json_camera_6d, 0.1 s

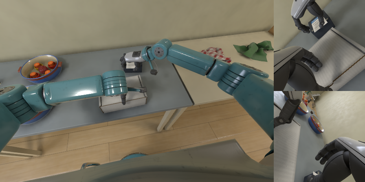R -40 -129 629, -21 31 93, -94 -31 -10, 40, tips 15 19 124, 22 75 125, 4 75 125. L -68 26 549, 3 65 76, 24 73 -64, 54, tips 14 -12 125, 21 -82 126, 5 -80 125. Base. Camera 573, 0 -55 -83
{"right": {"position": [-0.040, -0.129, 0.629], "rotation": [-0.258, 0.898, -0.357, -0.944, -0.313, -0.105], "gripper": 0.040, "thumb": [0.015, 0.019, 0.124], "index": [0.022, 0.075, 0.125], "middle": [0.004, 0.075, 0.125]}, "left": {"position": [-0.068, 0.026, 0.549], "rotation": [0.970, -0.201, 0.135, 0.240, 0.732, -0.637], "gripper": 0.054, "thumb": [0.014, -0.012, 0.125], "index": [0.021, -0.082, 0.126], "middle": [0.005, -0.080, 0.125]}, "base": [0.000, 0.000, 0.000]}

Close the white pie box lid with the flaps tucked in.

{"right": {"position": [-0.027, -0.135, 0.629], "rotation": [-0.416, 0.852, -0.318, -0.883, -0.462, -0.084], "gripper": 0.041, "thumb": [0.016, 0.019, 0.124], "index": [0.022, 0.075, 0.125], "middle": [0.004, 0.075, 0.125]}, "left": {"position": [-0.067, 0.026, 0.548], "rotation": [0.971, -0.197, 0.134, 0.236, 0.730, -0.641], "gripper": 0.055, "thumb": [0.015, -0.012, 0.125], "index": [0.021, -0.082, 0.125], "middle": [0.004, -0.082, 0.125]}, "base": [0.000, 0.000, 0.000]}
